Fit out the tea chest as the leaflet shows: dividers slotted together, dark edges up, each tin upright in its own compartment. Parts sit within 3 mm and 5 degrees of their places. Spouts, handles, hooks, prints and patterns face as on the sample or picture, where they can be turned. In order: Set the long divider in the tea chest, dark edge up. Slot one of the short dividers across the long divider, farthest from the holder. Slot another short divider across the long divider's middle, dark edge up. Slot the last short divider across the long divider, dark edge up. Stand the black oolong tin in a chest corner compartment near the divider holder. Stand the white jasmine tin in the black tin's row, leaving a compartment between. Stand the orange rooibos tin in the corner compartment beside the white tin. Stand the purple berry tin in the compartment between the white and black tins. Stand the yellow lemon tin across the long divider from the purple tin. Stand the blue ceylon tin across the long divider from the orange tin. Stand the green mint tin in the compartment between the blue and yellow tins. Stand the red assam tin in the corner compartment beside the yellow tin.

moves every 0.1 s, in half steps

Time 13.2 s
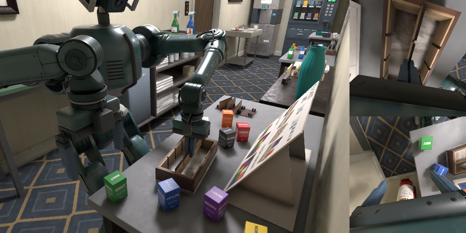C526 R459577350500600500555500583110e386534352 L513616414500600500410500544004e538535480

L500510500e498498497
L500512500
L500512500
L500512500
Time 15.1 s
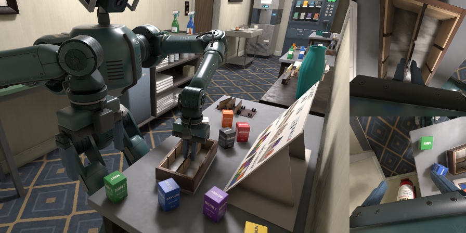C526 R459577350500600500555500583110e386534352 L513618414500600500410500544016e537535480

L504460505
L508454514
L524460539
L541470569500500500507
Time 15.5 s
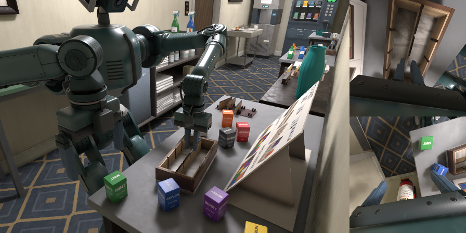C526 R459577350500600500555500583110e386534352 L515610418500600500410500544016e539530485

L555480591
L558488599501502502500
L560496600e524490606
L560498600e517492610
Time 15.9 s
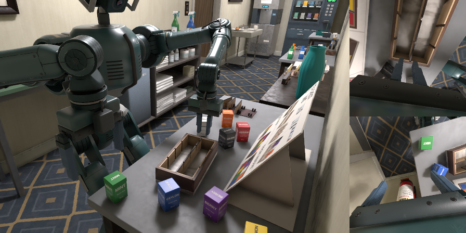C526 R459577350500600500555500583110e386534352 L528607439500600500411500545023e546527508

L561500602502502499500e510498610
L561500602e502506610
L560500600501502502500e494508609
L561500602501502502500e486510608
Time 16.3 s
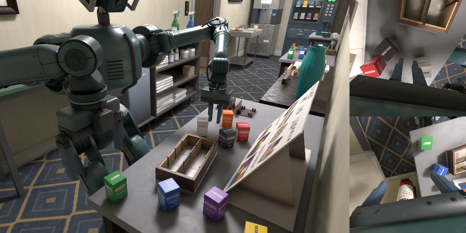C526 R459577350500600500555500583110e386534352 L541606461499600500411500546023e547527532

L560500600e479516606
L558502599502502499500e473518597
L561502602502502499500e466520592
L561500602e463524585
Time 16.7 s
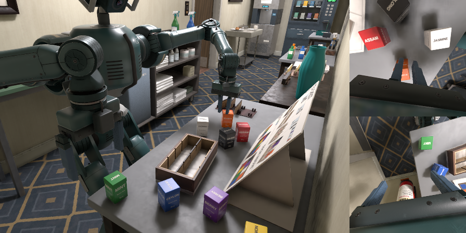C526 R459577350500600500555500583110e386534352 L554607482500600500412500547023e541531554

L560500600501502502500e462524576
L558500599e460530570
L560500600500502500500e459536563
L561502602502502499500
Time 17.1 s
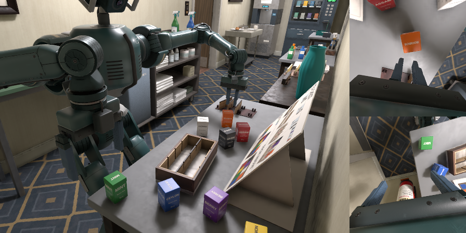C526 R459577350500600500555500583110e386534352 L567606504499600499413500548023e532538570

L560504600
L558504599
L553506588500502500500
L544508572
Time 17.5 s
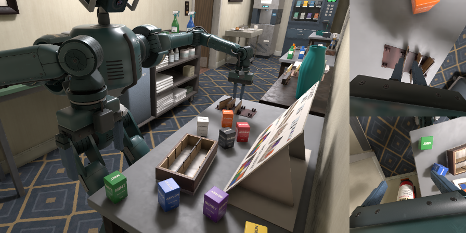C526 R459577350500600500555500583110e386534352 L580607525499600500413499549023e526542577

L531510552
L521512532
L511510514
L504504505
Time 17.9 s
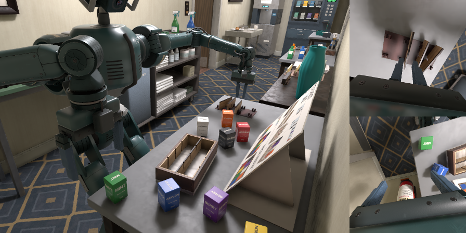C526 R459577350500600500555500583110e386534352 L585610533499600500413499550023e525543578

L500500500
hold
hold
hold
L502518499
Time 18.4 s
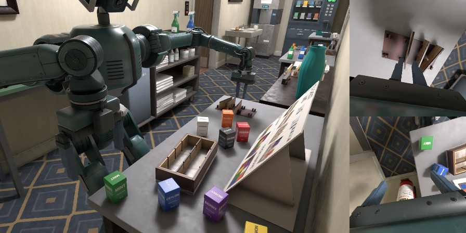C526 R459577350500600500555500583110e386534352 L585610533499600500413500550023e525543578

L502536499499500498500
L500544500
L500540500
L500532500
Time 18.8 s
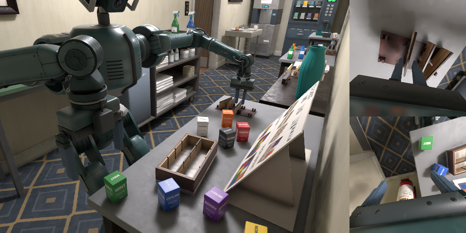C526 R459577350500600500555500583110e386534352 L585619533500600499413500550023e526544577

L500522500500500500478
L500512500
hold
hold
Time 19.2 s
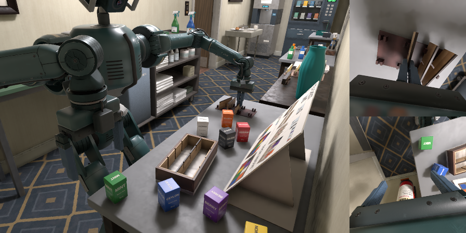C526 R459577350500600500555500583110e386534352 L585621533500600499413500550004e527544576

hold
hold
L500498500
L500484500
L500470500
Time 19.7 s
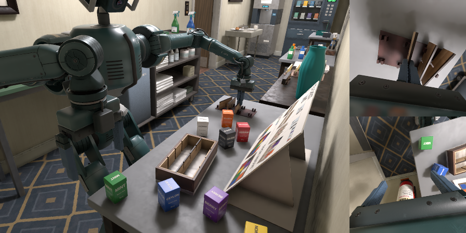C526 R459577350500600500555500583110e386534352 L585619533500600499413500550003e527544576

L499456498
L494448492500498500500
L481440467500492500500
L464440442501486502500
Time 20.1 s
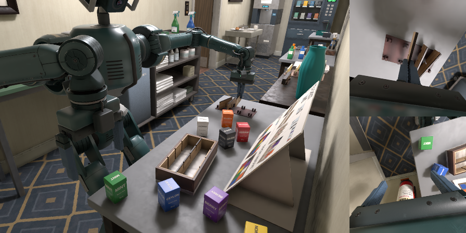C526 R459577351500600500555500583110e386534352 L582607528500600499411501546003e525543578

L450450420501476502500
L442468409500468500500
L440482403500462500500
L439492401498460501500e533478461
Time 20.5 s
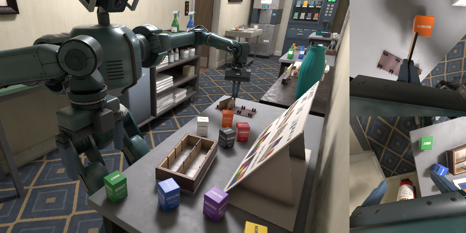C526 R459577350500600500555500583110e386534352 L569601508500600500403500523003e529541574

L438498399498458501500e537474453
L439498401500458500500e540474443
L439500401500458500500e541474435
L439500401500458500500
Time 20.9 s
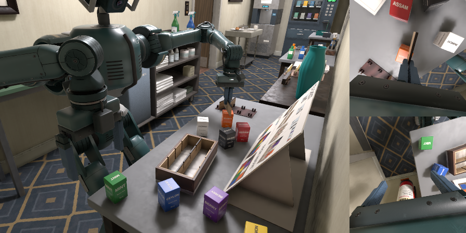C526 R459577350500600500555500583110e386534352 L556601487500600501400500493003e538535561

L438500399498458501500
L438500399498458501500
L438500399500458500500
L438500399499458498500e524478395
